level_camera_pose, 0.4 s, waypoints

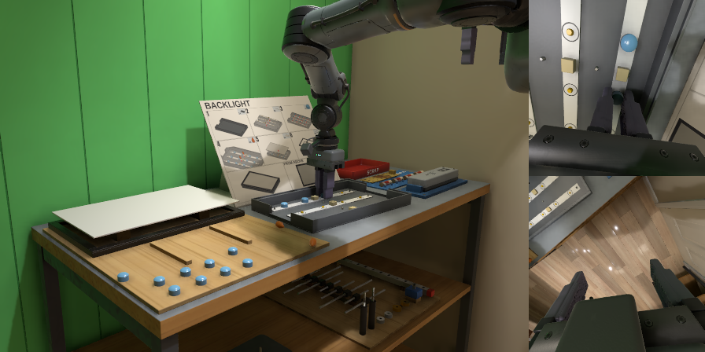R 490 -27 1040, 0 100 0, 95 0 31, 94. L 164 323 1204, 0 100 0, -62 0 78, 16. Base. Camera 342, 0 22 97, 100 0 0
R623493510500600500595500531094 L541581551500600500438500578016 B500500500

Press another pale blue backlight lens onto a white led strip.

L541581551500600501438500578031
